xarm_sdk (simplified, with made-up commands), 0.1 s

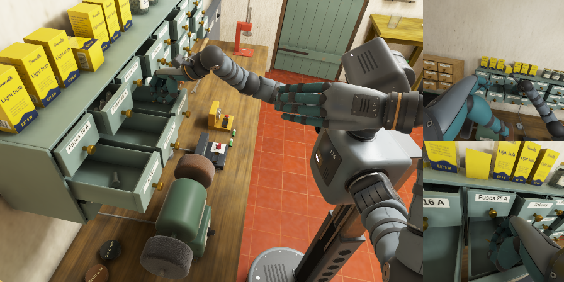R 609 -164 1360, 41 21 -89, 67 -73 13, 0, tips 18 37 106, 19 51 108, 7 44 67, -10 41 59, -21 40 54. L 287 103 1554, 31 -76 -57, -93 -14 -33, 96, tips 15 12 123, 21 -106 124, 4 -106 125, -13 -107 122, -28 -104 102. Camera 511 535 1868, -7 -71 -70, -100 7 3
right.set_servo_cartesian([608.9, -163.5, 1360.3, 171.4, -25.8, 46.1])
right.set_gripper_position(0)
right.move_thumb(18.5, 37.1, 106.4)
right.move_index(19.3, 51.3, 108.1)
right.move_middle(6.8, 44.5, 66.9)
right.move_ring(-10.2, 41.1, 58.8)
right.move_little(-21.3, 40.3, 53.7)
left.set_servo_cartesian([287.2, 103.3, 1554.2, -150.1, -48.8, -104.8])
left.set_gripper_position(850)
left.move_thumb(15.0, 12.0, 123.1)
left.move_index(21.1, -105.6, 124.2)
left.move_middle(4.0, -106.2, 125.3)
left.move_ring(-12.6, -106.9, 121.5)
left.move_little(-28.2, -104.4, 102.2)

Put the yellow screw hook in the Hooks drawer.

right.set_servo_cartesian([619.1, -156.8, 1343.2, 171.3, -23.5, 46.9])
right.move_thumb(18.2, 39.6, 104.6)
right.move_index(19.7, 49.1, 106.4)
right.move_middle(6.8, 43.9, 66.1)
right.move_ring(-10.5, 41.5, 58.8)
right.move_little(-21.0, 40.0, 53.9)
left.set_servo_cartesian([287.6, 103.8, 1554.1, -150.1, -48.8, -104.9])
